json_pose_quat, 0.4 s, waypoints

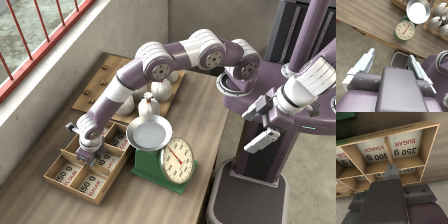R 407 -608 885, -1 -20 -98, 99 -11 1, 2. L 363 -115 1197, 10 -46 -88, -98 -22 0, 94. Base. Camera 921 -148 1862, -63 -21 -75, -31 95 -1
{"right": {"position": [0.407, -0.608, 0.885], "rotation": [0.070, 0.741, 0.664, -0.072], "gripper": 0.002}, "left": {"position": [0.363, -0.115, 1.197], "rotation": [0.152, 0.758, -0.606, 0.187], "gripper": 0.094}, "base": [0.000, 0.000, 0.000]}

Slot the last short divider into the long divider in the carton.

{"right": {"position": [0.408, -0.609, 0.874], "gripper": 0.000}, "left": {"rotation": [0.151, 0.758, -0.606, 0.187]}}
